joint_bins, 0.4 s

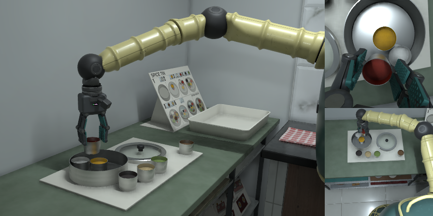R joints 104 2 60 66 116 70 -89, 861 147 121, -1 -1 -100, 58 82 -1, 57. Torso joints 711. Base. Camera 207 1082 498, 39 -89 -23, -91 -41 4

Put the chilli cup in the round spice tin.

126 129 127 129 126 126 129 116 128 128 128 128
